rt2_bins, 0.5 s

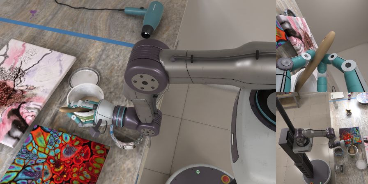R 570 39 171, 100 7 1, 5 -80 60, 6, tips 0 -19 123, 5 3 121, -4 3 121. Camera 278 357 785, 16 -56 -81, -96 -28 0

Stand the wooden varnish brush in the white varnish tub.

0 128 128 128 128 128 128 226 128 111 134 141 135 135 115 135 135
